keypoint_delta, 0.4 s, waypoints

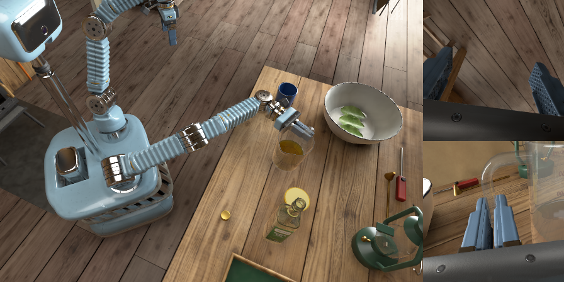R 380 771 538, 70 1 -71, -71 -1 -70, 10. L -159 672 977, 0 100 0, -37 0 93, 94. Camera 869, 3 84 55, 100 -3 0

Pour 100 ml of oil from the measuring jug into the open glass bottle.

R480472500493500493507500507 L500499500500500500500500500
